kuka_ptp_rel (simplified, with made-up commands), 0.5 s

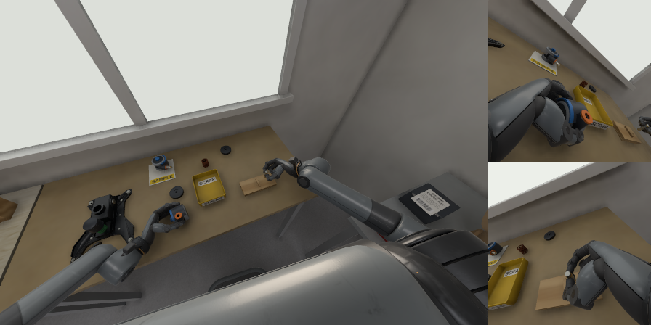R joints -11 54 -19 118 58 -34 59, 489 -216 73, 3 78 -62, 95 -22 -24, 0, tips 16 33 107, 25 55 109, 6 44 69, -13 40 61. L joints -3 66 -43 99 -154 -22 -75, 421 163 39, 19 -94 -27, -97 -22 7, 51, tips 17 -9 123, 27 -86 125, 6 -68 125, -15 -71 121. Torso joints 715. Base. Camera 122 -21 663, 60 -17 -78, -27 -96 0

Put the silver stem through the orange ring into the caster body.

R: PTP_REL {A1 1.73, A2 -9.36, A3 -7.34, A4 8.17, A5 -18.16, A6 -8.49, A7 9.88}
R: GRIP(0.1)
R: SET_thumb({thumb_x -0.1, thumb_y 2.3, thumb_z -1.0})
R: SET_index({index_x 0.0, index_y -2.6, index_z -1.8})
R: SET_middle({middle_x 0.0, middle_y 0.1, middle_z -3.7})
R: SET_ring({ring_x -0.1, ring_y 1.4, ring_z -2.5})
L: GRIP(36.5)
L: SET_index({index_x 0.0, index_y -0.1, index_z 0.3})
